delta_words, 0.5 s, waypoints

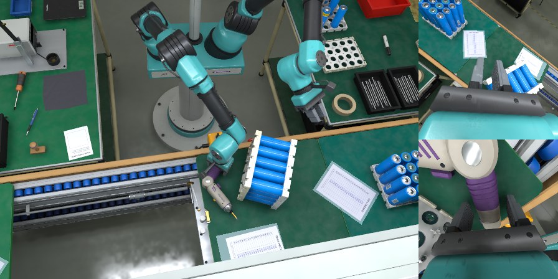R 129 1376 510, 0 100 0, -84 0 55, 66. L 438 1041 575, 55 55 -63, -75 -1 -66, 20. Camera 2257, 6 91 42, 100 -7 0

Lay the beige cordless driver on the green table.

R left 1 down 14 near 1 tipaway 0 L right 0
